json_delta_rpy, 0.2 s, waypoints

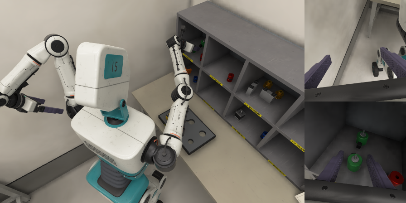R 790 -33 1108, 82 -15 -56, -18 -98 0, 60. L -2 402 1101, 53 2 -85, 4 -100 0, 128. Camera -202 -383 1847, 51 36 -78, 53 -85 -5

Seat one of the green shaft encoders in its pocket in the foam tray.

{"right": {"position": {"x": -0.1, "y": 0.0, "z": 0.2}, "rotation": {"roll": 0.0, "pitch": -0.1, "yaw": 0.1}, "grip": 0.16}, "left": {"position": {"x": 0.1, "y": -0.1, "z": 0.0}}}
